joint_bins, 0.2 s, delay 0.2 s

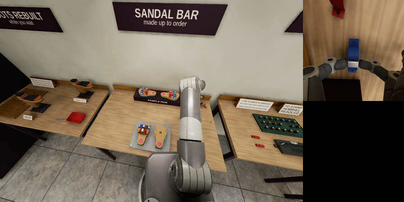R joints 6 69 -31 67 20 63 132, 690 -269 844, 0 0 -100, -98 20 0, 23, tips 0 -26 157, 30 117 163, 0 21 159, -30 118 162. Torso joints 835. Base. Camera 18 155 1701, 65 -1 -76, -1 -100 0

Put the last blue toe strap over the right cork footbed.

128 127 128 128 128 129 128 13 128 129 128 128 124 130 128 128 128 128 124 130 128 128 128 128
